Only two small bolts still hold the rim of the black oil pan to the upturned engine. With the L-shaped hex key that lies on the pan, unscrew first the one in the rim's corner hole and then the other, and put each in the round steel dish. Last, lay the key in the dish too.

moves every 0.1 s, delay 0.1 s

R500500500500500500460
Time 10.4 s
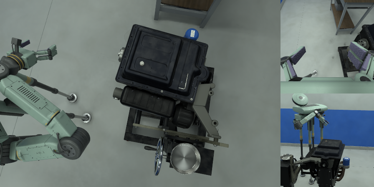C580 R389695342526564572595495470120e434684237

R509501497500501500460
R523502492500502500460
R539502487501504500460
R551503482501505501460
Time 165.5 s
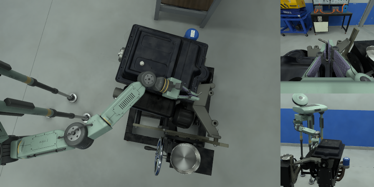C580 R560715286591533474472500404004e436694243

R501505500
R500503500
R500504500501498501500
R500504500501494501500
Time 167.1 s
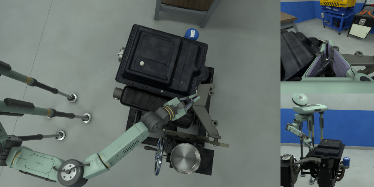C580 R560716284581533549552500414004e434693207

R501502500500488500500
R501502500500487500500
R502502500500486500500
R501502500501487500500
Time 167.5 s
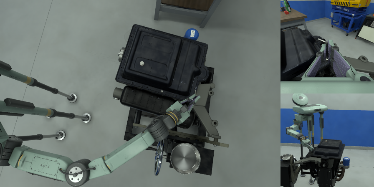C580 R561716284570534562567500425004e436707209

R500498500501492499500
R500494500500499499500
R500494501500507499500
R500496501500512500500
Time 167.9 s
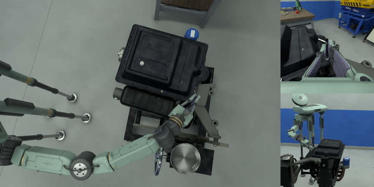C580 R561715284565533568572500431004e437707210

R499499501500513500500
R499499501500513500500
R499500501500513500500e495464500
R499500500500514501500e495465506
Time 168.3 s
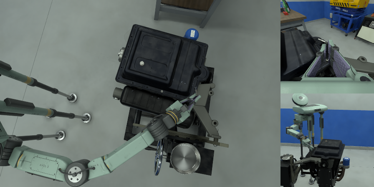C580 R561714284577533554558499418004e434695207

R499500500500514501500
R500500501500514500500
R500499501501513500500
R500499501501514500500
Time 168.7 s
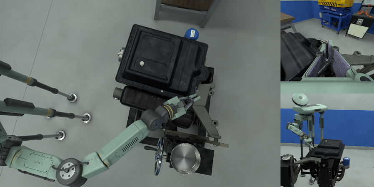C580 R560715285586533538541499409004e433686211

R500500500501514500500
R500499501500514500500
R500500501500514500500
R500500501500514500500e501496521
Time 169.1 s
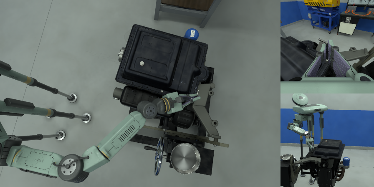C580 R560714285592533520521499402004e435688216

R501501501500521500500
R501499502500532500500
R499500504500531500500
R498500503499521500500
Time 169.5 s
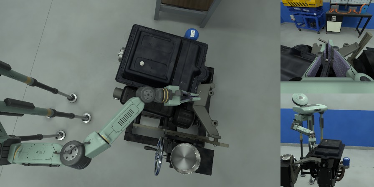C580 R561714285593533487486500401004e436690236

R499501499500510500500
hold
R500501499500501500500
hold
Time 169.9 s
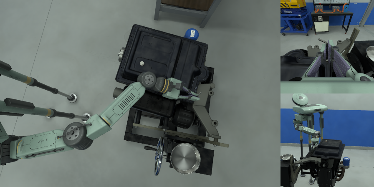C580 R560714285591533475473500404004e435692243

R500500501
R500502501
R500504501
R500504500
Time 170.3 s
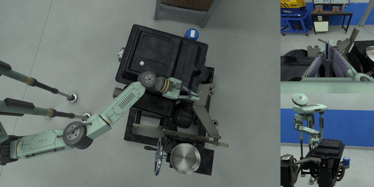C580 R560715286591533474473500404004e435693244

R500503500
R500503500
R500504500500499500500
R500503500500495500500
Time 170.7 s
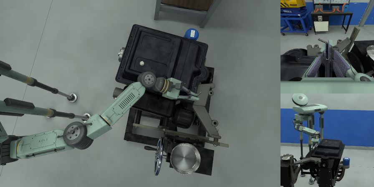C580 R560716286591533474473500404004e436693243

R500500499500490500500
R501500499500484500500e501487463
R501500498500477500500
R501500498500472500500
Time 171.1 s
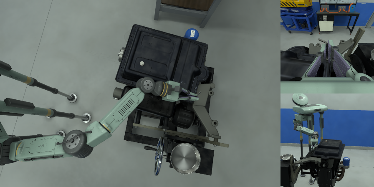C580 R560716285594533491491500400004e436688227

R501501498500470500500
R500501499500473500500e495495465
R500501500499480500500
R500501501499486500500
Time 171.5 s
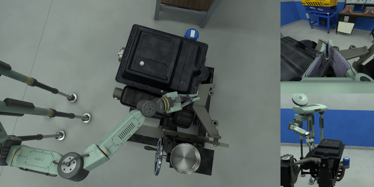C580 R560716284590533529530500405004e433686212

R500501500500487500500e499499493
R500501500500487500500e500503493
R500501500499488501500
R500500501500489500500
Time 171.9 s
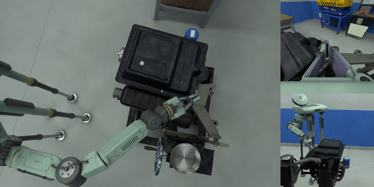C580 R560716284583533545548500412004e433687209

R500500501500489500500
R501499501500489500500
R501499500501489500500
R501499500501488499500
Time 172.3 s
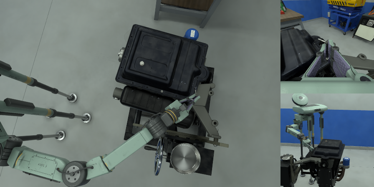C580 R561716284574535557561499421004e435701207

R501499500501486499500
R500498500501489499500
R500495500
R500493501500503500500
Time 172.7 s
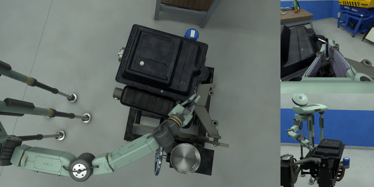C580 R561716284564534569573500432004e437708212

R500495501500509500500
R500499501500513500500
R499500501500513500500
R499499501500513500500
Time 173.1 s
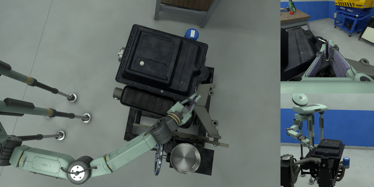C580 R561714284573533560563500423004e435700207

R499500501500513500500
R499500500500512501500e492457513
R500500499500511501500
R500501500500511501500
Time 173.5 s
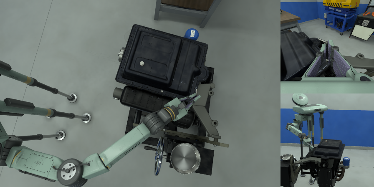C580 R560714285582533546549499413004e432683211

R500500500500511501500
R500499500501511500500
R500499501501511500500
R500500501500511500500
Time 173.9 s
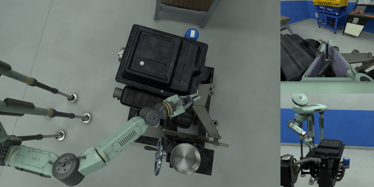C580 R560714284588533533535500406004e432682214

R500500501500511500500
R500500500500511500500
R500500500500511500500
R500500501500510500500
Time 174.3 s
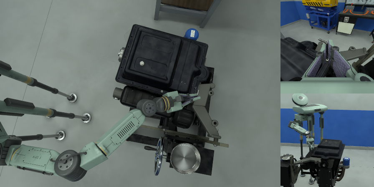C580 R560714285592534518519500402004e433683219

R500500501500516500500
R501500502500529500500
R500500504500533499500
R498501503499523500500
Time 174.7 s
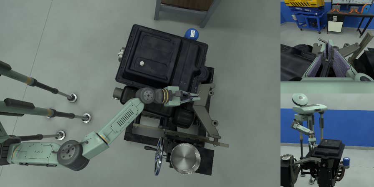C580 R561714286594534489489500401004e435687237

R498501500499512500500
hold
hold
hold
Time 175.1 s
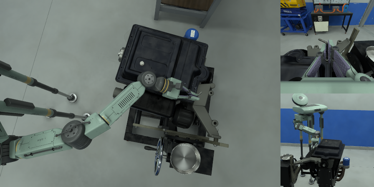C580 R560714286591533474473499404004e435690245

hold
R500500500
Re502505498
Re503510496
Re503512495
